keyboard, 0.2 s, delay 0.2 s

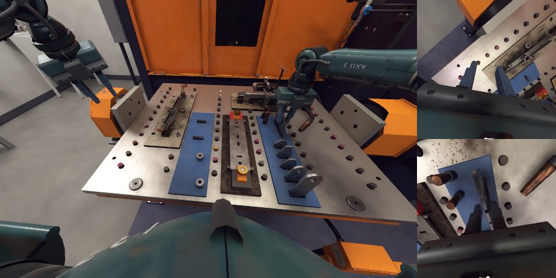R 289 327 433, 0 100 0, 100 0 -9, 20. L -303 193 375, 3 96 27, 81 -18 56, 38. Base. Head 5 45. Camera 380, 0 71 71, 100 0 0

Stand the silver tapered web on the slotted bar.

-
